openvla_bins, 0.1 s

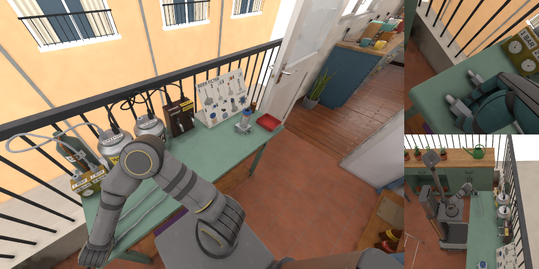R -351 425 582, 11 75 65, -73 -38 56, 16, tips 13 23 105, 18 52 106, 4 52 105. Base. Camera 1490, 0 -69 -73

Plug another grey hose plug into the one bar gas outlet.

128 128 128 128 128 128 45 128 128 128 128 130 128 128 127 128 128 128 128
